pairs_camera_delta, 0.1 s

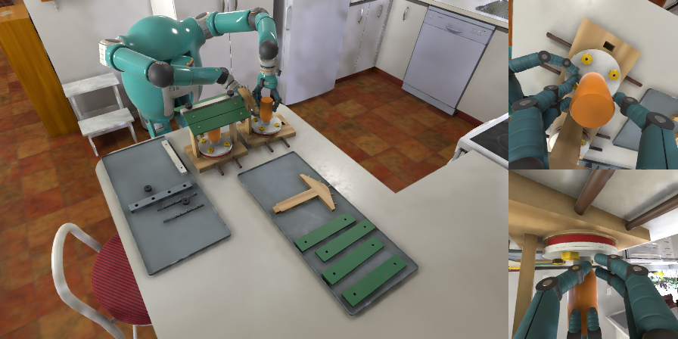R 25 -246 1420, 72 70 3, 54 -58 61, 3, tips 0 -11 145, 12 10 147, -12 10 146. L 53 -267 1342, 0 73 69, 76 45 -48, 59, tips 0 39 146, 12 -38 146, -12 -37 146. Base. Camera 874, 0 -72 -69

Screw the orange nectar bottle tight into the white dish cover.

R: position x=+0 y=+3 z=+3 rotation rx=+0.0 ry=+0.0 rz=+0.0 grip=-1 thumb thumb_x=+0 thumb_y=+0 thumb_z=+0 index index_x=+0 index_y=+0 index_z=+0 middle middle_x=+0 middle_y=+0 middle_z=+0 | L: rotation rx=+0.0 ry=-11.2 rz=-10.7 grip=+1 thumb thumb_x=+0 thumb_y=+0 thumb_z=+0 index index_x=+0 index_y=-1 index_z=+0 middle middle_x=+0 middle_y=+0 middle_z=+0 | base forward=+0 left=+0 turn_left=+0.0
